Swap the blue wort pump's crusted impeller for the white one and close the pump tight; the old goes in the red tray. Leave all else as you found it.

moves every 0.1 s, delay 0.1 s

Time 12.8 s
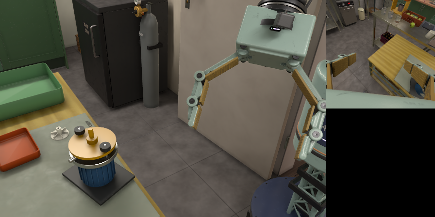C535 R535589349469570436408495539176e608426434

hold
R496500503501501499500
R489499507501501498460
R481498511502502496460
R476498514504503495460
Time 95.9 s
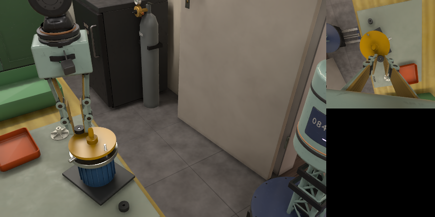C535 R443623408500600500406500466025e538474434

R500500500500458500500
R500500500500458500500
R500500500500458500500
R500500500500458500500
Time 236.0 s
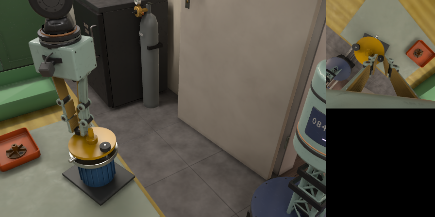C535 R443624408500600501407500536024e538474434

hold
R500500500500499500510
R500500500500499500508
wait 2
R500498500
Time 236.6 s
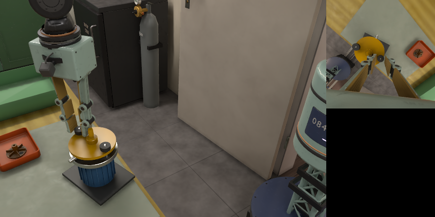C535 R443624408500600501407500536032e538474434

R500491500
R500481500500500501500
R502469500498500505500
R506463501497500510500
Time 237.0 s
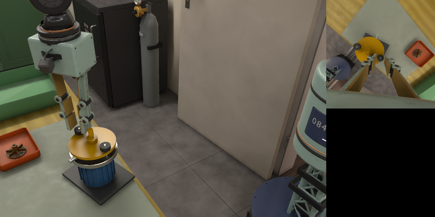C535 R443620408499600501407499535032e539472434

R511464503496500515500
R514469504495500518500
R516474505495500517500
R516476505495500514500
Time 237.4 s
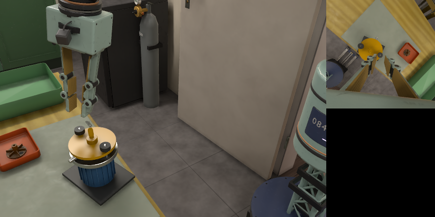C535 R446607409480598495408483536032e555455439

R512482503497500510500
R508486503498500506500
R505492501499500503500
hold
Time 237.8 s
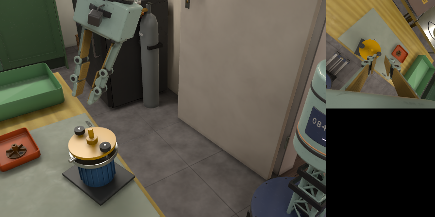C535 R452598411464593490412470537032e569443443

hold
hold
hold
hold
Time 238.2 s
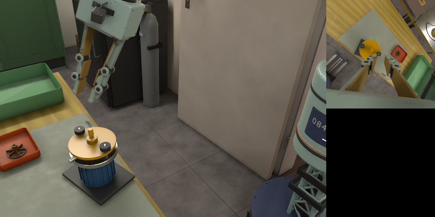C535 R452598411463592490412469537032e570443443

hold
hold
hold
hold
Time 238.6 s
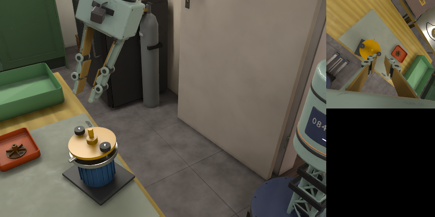C535 R452598411463592490412469537032e570443443

hold
hold
hold
hold
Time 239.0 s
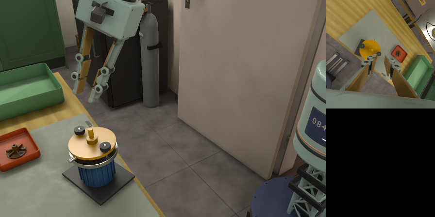C535 R452598411463592490412469537032e570443443

done
